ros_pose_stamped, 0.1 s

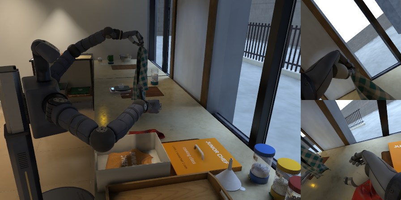R 561 -211 211, 23 88 -42, 97 -26 0, 53, tips 15 13 124, 21 81 125, 4 81 125, -12 81 122, -28 83 109. L 665 71 512, 63 -25 -74, -69 27 -67, 0, tips 15 -39 125, 21 -50 126, 4 -48 126, -12 -47 122, -28 -49 109. Base. Camera -76 -1273 707, 48 80 -35, 86 -51 1
right_pose: {position: {x: 0.5611, y: -0.2107, z: 0.2108}, orientation: {x: -0.669, y: -0.515, z: -0.425, w: 0.328}}
right_gripper: {position: 0.0529}
right_thumb: {thumb_x: 0.0149, thumb_y: 0.0130, thumb_z: 0.1244}
right_index: {index_x: 0.0206, index_y: 0.0810, index_z: 0.1254}
right_middle: {middle_x: 0.0042, middle_y: 0.0807, middle_z: 0.1254}
right_ring: {ring_x: -0.0123, ring_y: 0.0813, ring_z: 0.1217}
right_little: {little_x: -0.0278, little_y: 0.0832, little_z: 0.1092}
left_pose: {position: {x: 0.6646, y: 0.0709, z: 0.5123}, orientation: {x: -0.526, y: 0.769, z: -0.300, w: 0.202}}
left_gripper: {position: 0.0000}
left_thumb: {thumb_x: 0.0154, thumb_y: -0.0392, thumb_z: 0.1253}
left_index: {index_x: 0.0208, index_y: -0.0501, index_z: 0.1256}
left_middle: {middle_x: 0.0042, middle_y: -0.0478, middle_z: 0.1259}
left_ring: {ring_x: -0.0124, ring_y: -0.0473, ring_z: 0.1220}
left_little: {little_x: -0.0276, little_y: -0.0490, little_z: 0.1093}
base: {forward: 0.0000, left: 0.0000, turn_left: 0.000}

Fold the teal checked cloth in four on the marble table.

right_pose: {position: {x: 0.5607, y: -0.2121, z: 0.2107}, orientation: {x: -0.669, y: -0.512, z: -0.430, w: 0.324}}
right_gripper: {position: 0.0527}
right_thumb: {thumb_x: 0.0148, thumb_y: 0.0126, thumb_z: 0.1244}
right_index: {index_x: 0.0205, index_y: 0.0808, index_z: 0.1254}
right_middle: {middle_x: 0.0042, middle_y: 0.0805, middle_z: 0.1254}
right_ring: {ring_x: -0.0123, ring_y: 0.0818, ring_z: 0.1216}
left_pose: {position: {x: 0.6671, y: 0.0462, z: 0.5121}, orientation: {x: -0.513, y: 0.778, z: -0.304, w: 0.197}}
left_thumb: {thumb_x: 0.0167, thumb_y: -0.0573, thumb_z: 0.1187}
left_index: {index_x: 0.0198, index_y: -0.0402, index_z: 0.1219}
left_middle: {middle_x: 0.0046, middle_y: -0.0432, middle_z: 0.1235}
left_little: {little_x: -0.0275, little_y: -0.0494, little_z: 0.1092}
base: {forward: 0.0000, left: 0.0000, turn_left: 0.031}
